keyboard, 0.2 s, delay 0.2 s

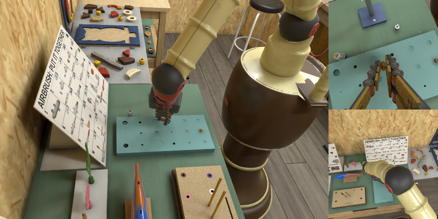R 58 643 648, 4 90 43, 99 2 -14, 11. Base. Camera 713, 7 68 73, 100 -10 0

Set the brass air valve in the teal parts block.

> f1 x3
